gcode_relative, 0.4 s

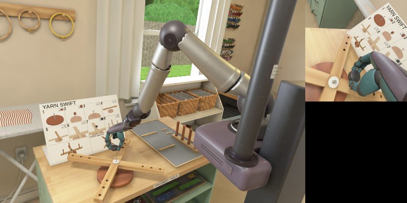R 438 374 911, 0 0 -100, 67 75 0, 25, tips 15 28 124, 24 67 125, 6 68 125, -10 42 56, -22 41 51. Camera -418 611 1479, 85 -40 -35, -40 -91 9

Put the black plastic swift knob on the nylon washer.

G91 G1 X-23.4 Y1.3 Z-3.1 A0.0 B0.0 C0.0 S9.8
